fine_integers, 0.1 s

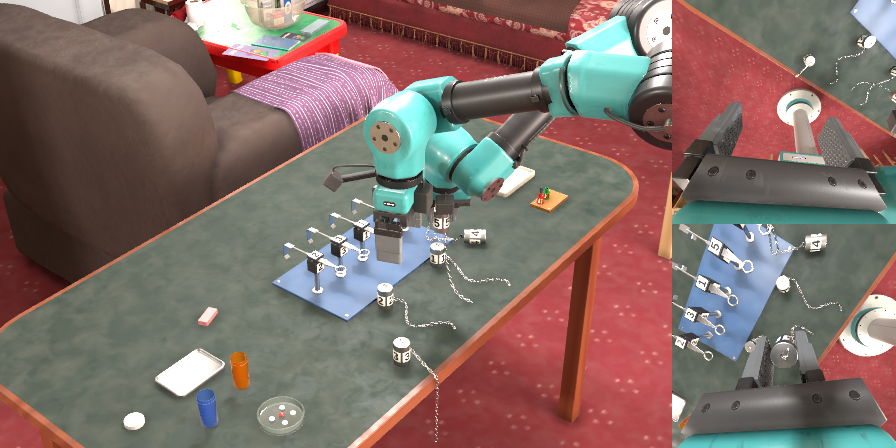R 685 32 199, 14 -40 -90, -94 -33 0, 29. L 676 315 323, 0 0 -100, 0 -100 0, 94. Camera 305 1493 1140, 32 -78 -54, -94 -35 -4
68480,3221,19894,23195,-16465,5229,2943,67607,31547,32273,31416,4,14,9400

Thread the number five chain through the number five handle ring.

68635,3063,22693,23208,-16442,5256,2452,67614,31542,32273,31417,2,17,9400
